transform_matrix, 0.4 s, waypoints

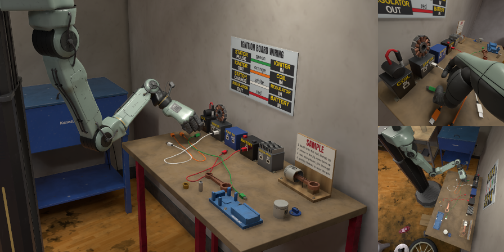R 592 282 43, 45 22 -87, 53 -85 6, 15, tips 22 32 129, 23 80 130, 8 52 89, -13 48 80. Base. Camera 217 -1505 734, 18 92 -35, 98 -19 0
matrix: 0.722 0.526 0.449 0.592 0.481 -0.849 0.221 0.282 0.497 0.056 -0.866 0.043; gripper: 0.015; thumb: 0.022 0.032 0.129; index: 0.023 0.080 0.130; middle: 0.008 0.052 0.089; ring: -0.013 0.048 0.080
base: 0.000 0.000 0.000

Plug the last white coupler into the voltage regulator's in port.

matrix: 0.360 0.769 0.528 0.572 0.696 -0.599 0.396 0.256 0.621 0.225 -0.751 0.062
